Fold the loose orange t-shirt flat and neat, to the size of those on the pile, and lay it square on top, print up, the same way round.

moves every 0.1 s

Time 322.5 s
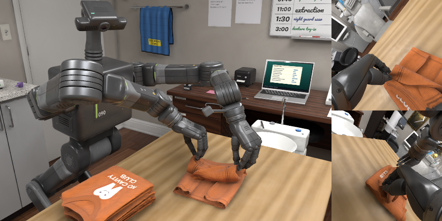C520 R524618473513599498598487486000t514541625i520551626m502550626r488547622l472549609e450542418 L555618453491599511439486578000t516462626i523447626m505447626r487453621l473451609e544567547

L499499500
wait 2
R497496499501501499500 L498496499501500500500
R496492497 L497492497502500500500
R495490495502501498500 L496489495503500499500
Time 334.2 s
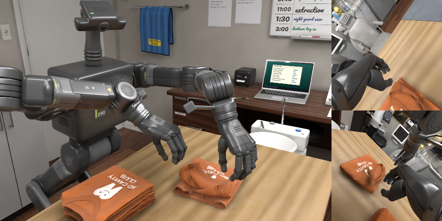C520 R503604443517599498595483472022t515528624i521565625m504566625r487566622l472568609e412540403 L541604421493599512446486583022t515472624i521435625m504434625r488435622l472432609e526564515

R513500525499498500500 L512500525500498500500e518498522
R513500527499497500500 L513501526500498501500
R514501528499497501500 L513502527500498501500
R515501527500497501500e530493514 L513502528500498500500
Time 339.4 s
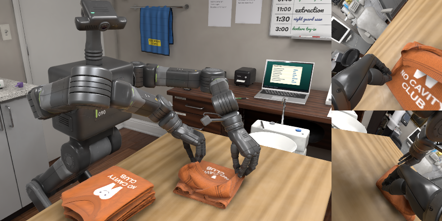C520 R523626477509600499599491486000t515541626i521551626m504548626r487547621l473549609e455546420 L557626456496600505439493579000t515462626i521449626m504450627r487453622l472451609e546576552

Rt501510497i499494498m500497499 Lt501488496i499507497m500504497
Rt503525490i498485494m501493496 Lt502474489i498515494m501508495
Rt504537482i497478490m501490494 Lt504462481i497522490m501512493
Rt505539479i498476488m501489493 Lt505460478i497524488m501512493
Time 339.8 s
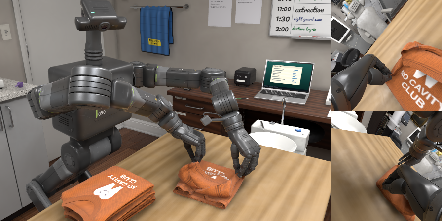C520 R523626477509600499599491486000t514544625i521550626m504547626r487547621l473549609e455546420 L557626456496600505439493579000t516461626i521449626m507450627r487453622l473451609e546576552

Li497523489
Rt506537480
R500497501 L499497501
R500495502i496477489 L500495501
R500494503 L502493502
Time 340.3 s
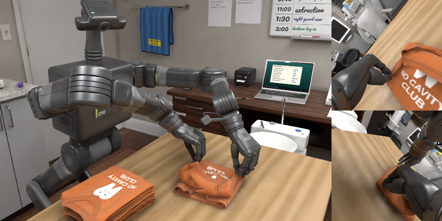C520 R523625477509600499599491486000t514547624i522550626m505548626r487547621l473549609e455545420 L557625456496600505439493579000t516461625i522449626m508450627r487453622l473451609e546575552

R500494504 L503494503
R501495505 L503495505
R502496506 L502496506
R503497507 L503496506
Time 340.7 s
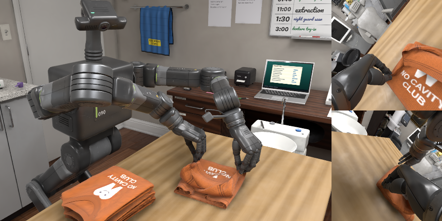C520 R524623479509600499599491486000t514547624i523550626m505548626r487547621l473549609e456544422 L558623457496600505439493579000t516461625i522449626m508450627r487453622l473451609e546575553

R503497507 L503497506
R502498507 L503498506
R501498506t501497500i498499499m499503499r500504500l500502500 L502499506
R500499504t500496500i499501500m499503500l500504500 L501499504
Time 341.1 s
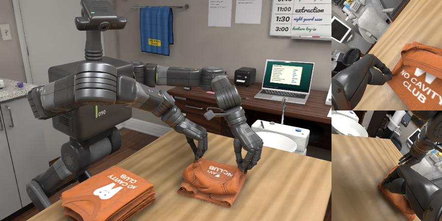C520 R525623481509600499599491486000t514546624i522551626m505548626r487548621l473549609e457544424 L560623460496600505439493579000t516461625i522449626m508450627r487453622l473451609e546575556

Rt500496499m499503500
Rt500503498i500497499m499500500
Rt500503498i500497499
Rt500504498i500497499
hold
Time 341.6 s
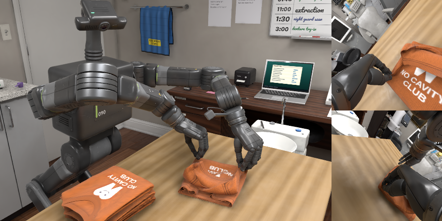C520 R525623482509600499599491486000t514543623i522552626m503550625r487551621l473553609e458544424 L560623460496600505439493579000t516461625i522449626m508450627r487453622l473451609e546575556

Rt501504499
Rm501499499
hold
R498496500t500497501i500504501m500505501r500506502l498506501
R496493501500499501500t499474504i501525504m499524505r499527505l495522502
R495489502t499455502i503545501m499544503r499547502l497541498e496491501
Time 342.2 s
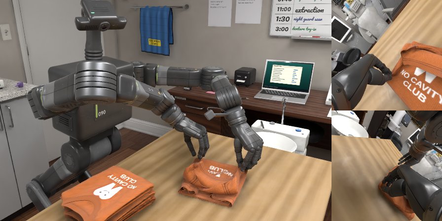C520 R524621482508600499599492487020t513530627i523566629m503564629r486567625l469566612e457544424 L560623460496600505439493579000t516461625i522449626m508450627r487453622l473451609e546575556

R494488502500498500500t501450498i500547497m501544500r500548498l501541493e494489500
R493487501500498500500i498530495r502531495l502525493
R492487501500498501500i497514496m501517496l503513494
R491487500500498501500l501507496
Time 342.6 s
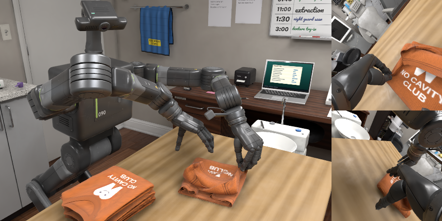C520 R522617482507600499599493489096t515489623i522605625m504603626r488606621l471601604e455539424 L560623460496600505439493579000t516461625i522449626m508450627r487453622l473451609e547575556

R491487500500497500500r500501500
R490488499500496500500
R490489498500494501500l501500500
R488491495500491501500l501498501
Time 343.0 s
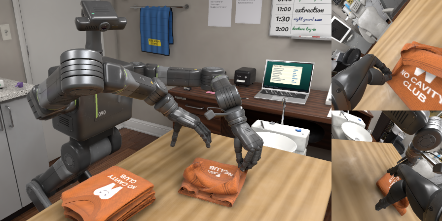C520 R519613482507600499600493495096t515488623i521606624m504606625r488607622l472605602e450537421 L560623460496600505439493579000t516461625i522449626m508450627r487453622l473451609e547575556

R485492491500488501500l501499501
R482492485500487501500e471496482
R479492480500486501500
R478492476500485501500l499501500
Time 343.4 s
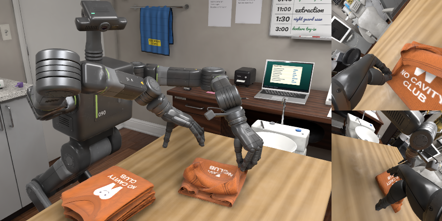C520 R511609475505600501599495515096t515488623i521606624m504606625r488607622l473604603e439535414 L560623460495600505439493579000t516461625i522449626m508450627r487453622l473451609e547575556

R477493474500485501500
R478495472500484501500
R479496471499484501500l500501499
R483497470499483502500
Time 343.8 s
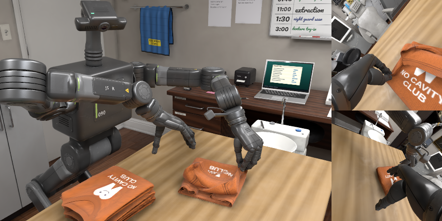C520 R502608464504600501593496536096t515488623i521606624m504606625r488607622l472602603e422538406 L560623460496600505439493579000t516461625i522449626m508450627r487453622l473451609e547575556

R486498469499482502500
R490501466499482502500
R493502463498481501500e482524489
R496504462498481501500
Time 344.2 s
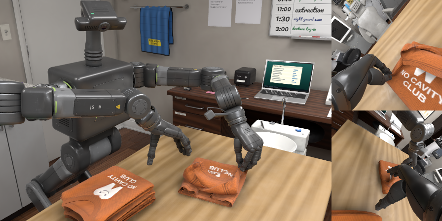C520 R499608449501600501581498558096t515488623i521606624m504606625r488607622l473601604e412547400 L560623460496600505439493579000t516461625i522449626m508450627r487453622l473451609e547575556

R499504462498481501500
R503505464499481502500
R506505468499481502500
R509506475498483501500
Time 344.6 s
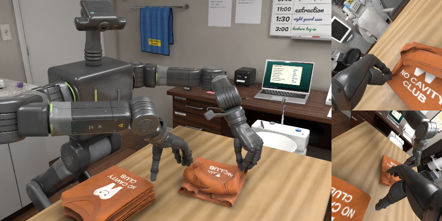C520 R500611435499600500564501577096t515488623i521606624m504606625r488607622l473601604e412556398 L560623460496600506439493579000t516461625i522449626m508450627r487453622l473451609e547575556

R511506479498487501500
R514508482498490500500e523504503
R517509483499491500500
R518511484499492500500
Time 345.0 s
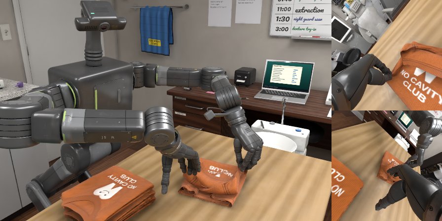C520 R506614427498600498552502586096t515488623i521606624m504606625r488607622l473601604e420558399 L560623460496600506439493579000t516461625i522449626m508450627r487453622l473451609e547575556

R517512486499493500500
R513512490499494500500
R509511494499495500500
R506510497499497500500
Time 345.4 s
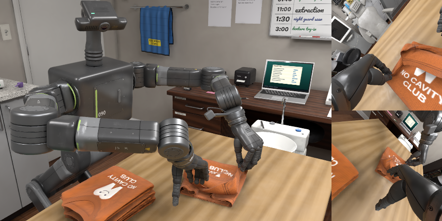C520 R511620423498600497545503589096t515488623i521606624m504606625r488607622l473601604e427562400 L560623460496600506439493579000t516461625i522449626m508450627r487453622l473451609e547575556

R504510499
R503509500
R502508500
R501508501
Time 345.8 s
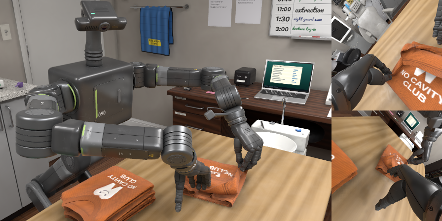C520 R513624423498600497544503590096t515488623i521606624m504606625r488607622l473601604e429565401 L560623460496600506439493579000t516461625i522449626m508450627r487453622l473451609e547575556

R501508501
R501505502
hold
hold
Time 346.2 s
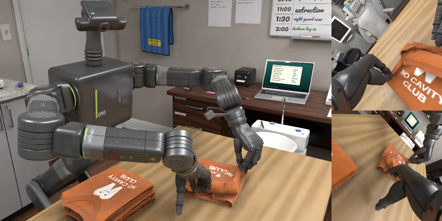C520 R513626423498600497544503590096t515488623i521606624m504606625r488607622l473601604e430566401 L560623460496600506439493579000t516461625i522449626m508450627r487453622l473451609e547575556

R499499501
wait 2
R499501501500499500500
R500503502
R500505503e504501501
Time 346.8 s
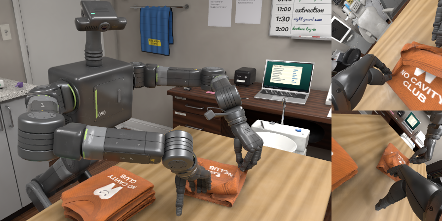C520 R513627423498600497544503590096t515488623i521606624m504606625r488607622l473601604e430566401 L560623460496600506439493579000t516461625i522449626m508450627r487453622l473451609e547575556

R500506503e504500501 Le500496499
R500505502
R500504502
hold
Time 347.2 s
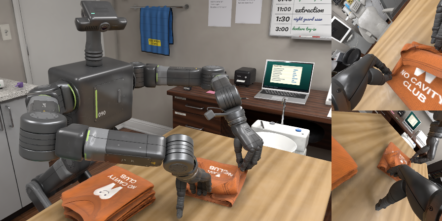C520 R513629424498600497544503590096t515488623i521606624m504606625r488607622l473601604e431567401 L560623460496600506439493579000t516461625i522449626m508450627r487453622l473451609e547574556

R499500501
hold
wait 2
R500500501
R500501501
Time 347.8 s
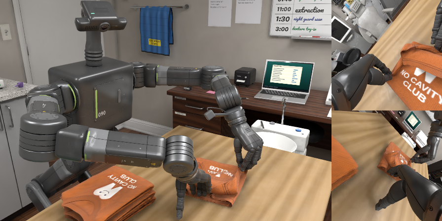C520 R513630424498600497544503590096t515488623i521606624m504606625r488607622l473601604e431567401 L560623460496600506439493579000t516461625i522449626m508450627r487453622l473451609e547574556

R499503501
R499503500
R499503500
R499503501
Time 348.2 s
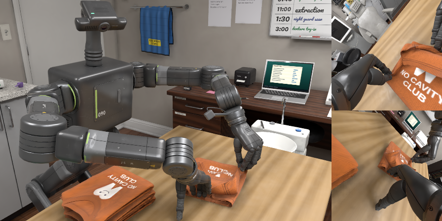C520 R513630423499600497544503590096t515488623i521606624m504607625r488607622l473601604e431568401 L560623460496600505439493579000t516461625i522449626m508450627r487453622l473451609e547574556

R499503501
hold
Ri499499500
R499503501
hold
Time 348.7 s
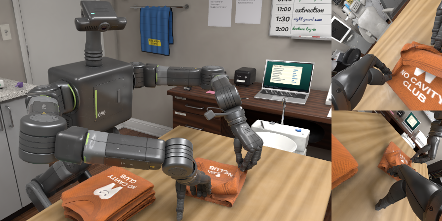C520 R513631424499600498544502590096t515488623i521606624m504606625r488607622l473601604e431568401 L560623460496600506439493579000t516461625i522449626m508450627r487453622l473451609e547574556

R499504500
hold
Rm501500501
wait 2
R499503501i500498500 L501499502
Ri500497501 L501499504
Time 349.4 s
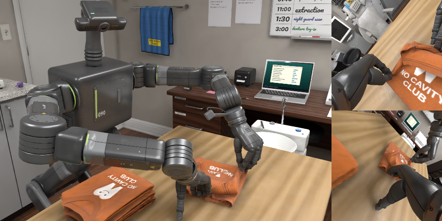C520 R514631424500600498544502590096t515488623i521606624m504606625r488607622l473601604e431568401 L560623460496600506439493579000t516461625i522449626m508450627r487453622l473451609e547574556

R499504501i500495501 L502499506
Ri500494502m500501500 L502499506
Ri500493502 L503499506
Ri500492502 L503500507
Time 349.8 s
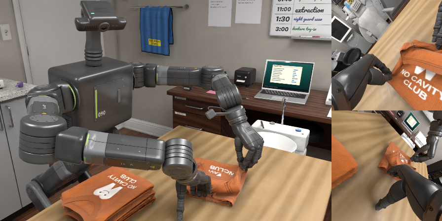C520 R514631424500600498544502590096t515488623i521604624m505606625r488607622l473601604e431568401 L561623462496600505439493579000t516461625i522449626m508450627r487453622l473451609e547574558

R498503500i499491502m499501500 L503500507
Ri499490502 L503500507
R498504500i500490502 L503499506
Ri500490503 L502499506
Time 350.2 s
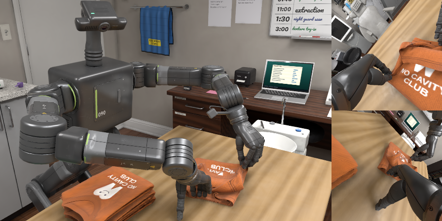C520 R514631424500600498544502590096t515488623i520600625m504606625r488607622l473601604e431568401 L562623464496600505439493579000t516461625i522449626m508450627r487453622l473451609e547574561

Ri500490503 L502499506
Ri500491502m500502500 L502500505
R498504499
Ri501493501m500501500
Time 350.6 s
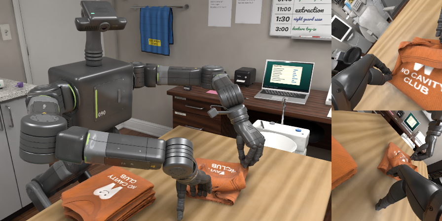C520 R514630424499600499544502590096t515488623i520599626m504607625r488607622l473601604e431568401 L563624466496600505439493579000t516461625i522449626m508450627r487453622l473451609e547575562

Rm500499500
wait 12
Rm501499500
hold
hold
Rm500499500 L499500500t503466482i497518491m497510494r500498500l499498500
Ri501493502 L500502500t500485493i498504497m497500497r500493500l497490501
L500503500t499506498i499489500m498488499r499480502l499483500
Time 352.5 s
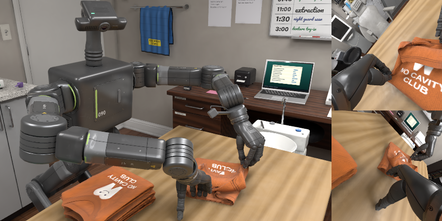C520 R514630424499600498544502590096t515488623i521599626m504606625r488607622l473602604e431568401 L563624466496600505439493579000t516460625i521448626m505450626r487451622l472448610e547575562

L500503501t499513499i500486500m499488500r500486500l501483500
Rm499500500 Lt500516500i500485499m499485499l502490499
Lt500511501i500492500m499491500r501496498l501495499
Ri501494501m500501500 L499498500t500503501i500498500m500495500
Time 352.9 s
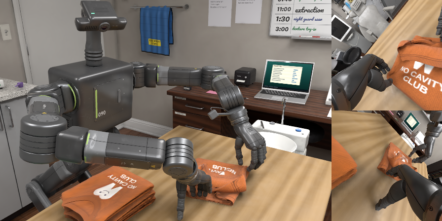C520 R514630424499600498544502590096t515488623i521598626m504606625r488607622l473602604e431568401 L563625466496600505439493579025t515473624i521433625m504434625r487436622l472432609e547575562

Ri501495501 L499497500r500497500l500499500
L499495500m500501500
Ri501496501 L499493500
L499491500
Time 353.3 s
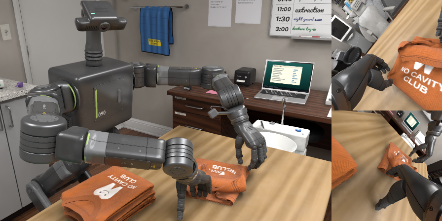C520 R514630424499600498544502590096t515488623i521599626m504606625r488607622l473602604e431568401 L563624466496600505439493579025t515473625i521434626m504433625r488433622l472431609e547575562

L499489500
L499486500
Ri500496501 L500484500
L494483503499499499500
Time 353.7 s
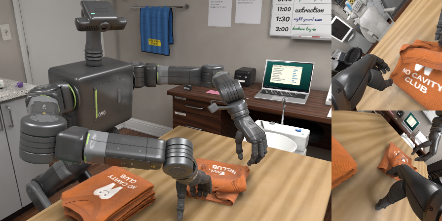C520 R514630424499600498544502590096t515488623i521599626m504606625r488607622l473602604e431568401 L563619466496600505439493579024t515473625i521434626m504434625r487433622l472431609e547573562

L484484508498497497500
L474486511497495496500e500491513
R498504500i500497500 L468489512496494497500e500492512
L462493511496495497500
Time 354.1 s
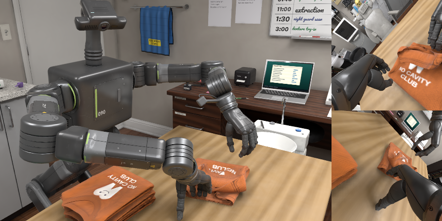C520 R514630424499600498544502590096t515488623i521599626m504607625r488607622l473602604e431568401 L555613469500600501434499575024t515473625i521434626m504434625r487433622l472431609e547569566

L458497511497495497500
L456499510497495497500
Ri501495501 L455502509497495497500
Ri501494502 L457506508497495497500
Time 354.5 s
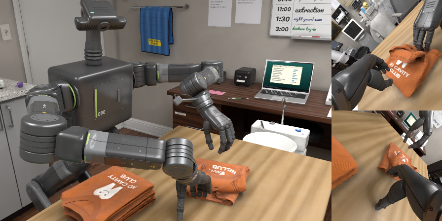C520 R514631424499600498544502590096t515488623i521600625m504607625r488607622l473602604e431568401 L540613473504600497429505571024t515473625i521434626m504434625r487433622l472431609e548570566

Ri501493502 L461508506497495497500e499502483
Ri501493502 L468511504497496497500
L477511502498497498500
Ri501493501 L485510501499498498500
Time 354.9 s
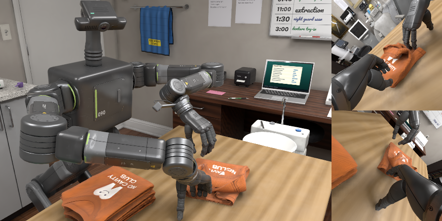C520 R514630424499600498544502590096t515488623i521599626m504607625r488607622l473602604e431568401 L525617475509599492425512565024t515473625i521434626m504434625r487433622l472431609e547572560

L492508501499499498500
L496505501
Ri500493502
hold
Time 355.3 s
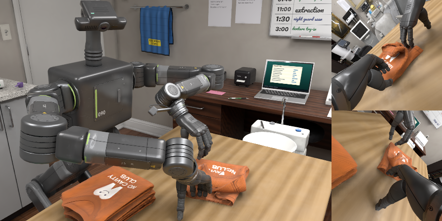C520 R514630424499600498544502590096t515488623i521598626m504606625r488607622l473602604e431568401 L523620475511599491425514564024t515473625i521434626m504434625r487433622l472431609e547573558

hold
hold
R498505499i500494501
Ri500495501
hold
R498504499i500496501
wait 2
Ri500496500
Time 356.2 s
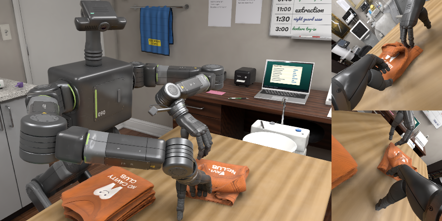C520 R514630424499600498544502590096t515488623i521598626m504607625r488607622l472602603e431568401 L523620475511599491425514565024t515473625i521434626m504434625r487433622l472431609e547573558

Ri500497500 L500500500
L499501498500499500500
L498502495500498500500
Ri500495501 L497503493500496501500
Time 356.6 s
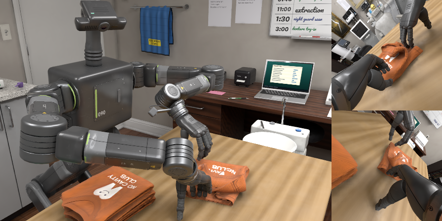C520 R514631424499600498544502590096t515488623i521599625m504607625r488607622l472602603e431568401 L523620474511599492424514564024t515473625i521434626m504434625r487433622l472431609e547574557

L497504492500495501500
Ri500494502 L498506493500495501500
Ri500493502 L499507494500496501500
Rm499499500 L499508495500497501500
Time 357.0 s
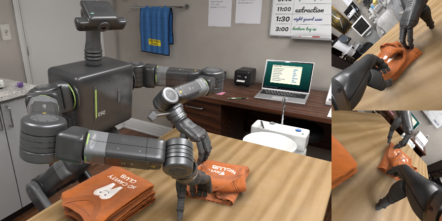C520 R514630424499600498544502590096t515488623i521599626m504607625r488607622l472602603e431568401 L522623471510599492420512558024t515473625i521434626m504434625r487433622l472431609e546576552

Ri500493501 L499508495501497501500
L500507497
L500506498500498501500
Rm501501500
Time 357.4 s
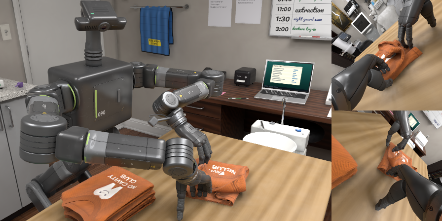C520 R514630424499600498544502590096t515488623i521598626m503606625r488607622l472603603e431568401 L522626469509599494418511556024t515473625i521434626m504434625r487433622l472431609e545578550

L499501500500500500500
hold
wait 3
L500498501500499500500t500496500i500503500m500502500r500503500l500502500
Lt500494500i500506500m500504500r500505500l500505500
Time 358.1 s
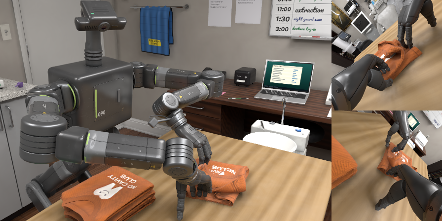C520 R514630424499600498544502590096t515488623i521598626m504606625r488607622l472603603e431568401 L522627469509599494418511556023t515472625i521434626m504434625r487434622l472432609e545578549

Lt500494500m500504501r500506500l500505500
L499499500t500494500i500506500m500505501r500506500l500505500
Lt500494500i500506500m500505500r500506500l500505500
Lt500494500i500506500m500506500r500506500l500505500
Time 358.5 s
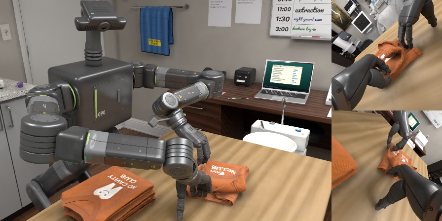C520 R514630424499600498544502590096t515488623i521598626m504606625r488607622l472603603e431568401 L522626469509599494417511555009t515465625i521441626m504440626r487441622l472438609e545578549

Lt500494499i500506499m500506499r500506500l500505500
Lt500494499i500507499m500506499r500506500l500505500
Lt500493500m500506500r500506500l500505500
Li500506500m500505500r500506500l501505500
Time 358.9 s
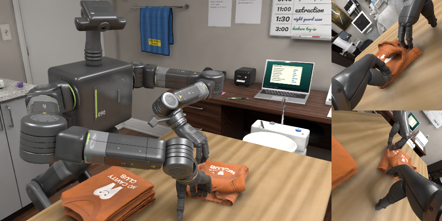C520 R514630424499600498544502590096t515488623i521598626m504606625r488607622l472603603e431568401 L522626469509599494417511555001t515461625i521446626m504445625r487447622l472444609e545578549

Lt500495499i500507498m500506499r500505499l501505500
Lt500495498i499505499m500503499l500505500
Lt501481493i498510496m501506497l500504500
Lt503467486i498516493m501509495
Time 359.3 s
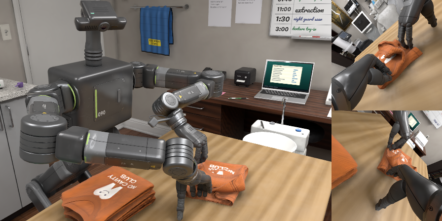C520 R514630424499600498544502590096t515488623i521598626m504606625r488607622l472603603e431568401 L522626469509599494417511555000t515462626i521448626m504448626r487453621l472450609e545578549

Lt505458478i498521489m501512493
Li496521490
Li493518491
hold
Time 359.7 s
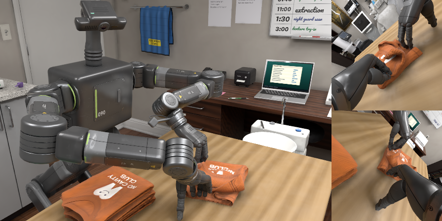C520 R514630424499600498544502590096t515488623i521598626m504606625r488607622l472603603e431568401 L522626469509599494417511555000t513457625i522449626m503446626r487453621l472451609e545578549

hold
L499498502
L499497504501500500500e501494501
L500496505
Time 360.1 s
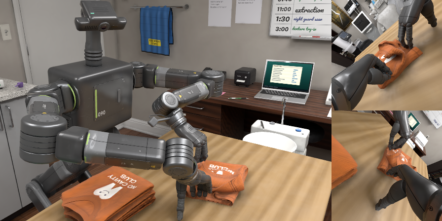C520 R514630424499600498544502590096t515488623i521598626m504606625r488607622l472603603e431568401 L522626470509599494417510555000t513457625i523449626m503446626r487453621l472451609e545577549

L500496505
L500496506
L500497507
L500498507
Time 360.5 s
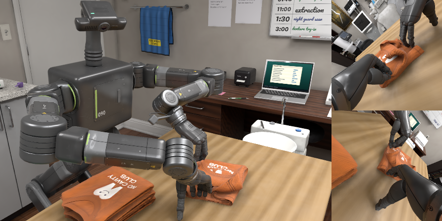C520 R514630424499600498544502590096t515488623i521598626m504606625r488607622l472603603e431568401 L522625472509599495417510555000t513457625i523449626m503446626r487453621l472451609e546576551

L500499507
L500499507
L500499507
L500499506
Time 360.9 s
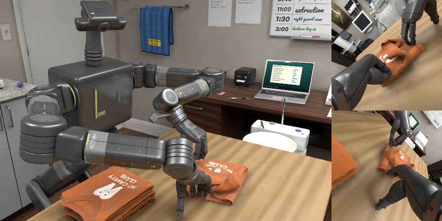C520 R514630424499600498544502590096t515488623i521598626m504606625r488607622l472603603e431568401 L522625474509599495417510555000t513457625i523449626m503446626r487453621l472451609e546576553

L501499505
hold
hold
L499499501
